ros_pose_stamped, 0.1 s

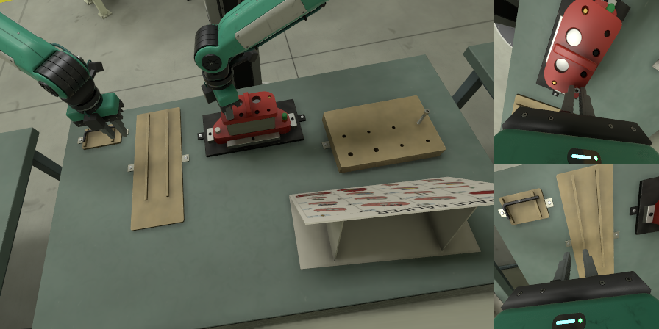R 410 -419 953, 0 0 -100, 13 99 0, 24. L 433 -122 934, 2 -2 -100, 99 15 1, 11. Base. Camera 918 -126 1541, -46 2 -89, 25 96 -11
right_pose: {position: {x: 0.4100, y: -0.4186, z: 0.9533}, orientation: {x: 0.064, y: 0.998, z: 0.001, w: 0.001}}
right_gripper: {position: 0.0237}
left_pose: {position: {x: 0.4330, y: -0.1216, z: 0.9342}, orientation: {x: 0.651, y: 0.759, z: 0.000, w: 0.011}}
left_gripper: {position: 0.0106}
base: {forward: 0.0000, left: 0.0000, turn_left: 0.000}

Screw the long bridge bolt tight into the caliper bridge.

right_pose: {position: {x: 0.4098, y: -0.4184, z: 0.9535}, orientation: {x: 0.064, y: 0.998, z: 0.000, w: 0.001}}
left_pose: {position: {x: 0.4312, y: -0.1199, z: 0.9343}, orientation: {x: 0.662, y: 0.750, z: 0.003, w: 0.008}}
left_gripper: {position: 0.0005}
base: {forward: 0.0001, left: 0.0001, turn_left: 0.000}
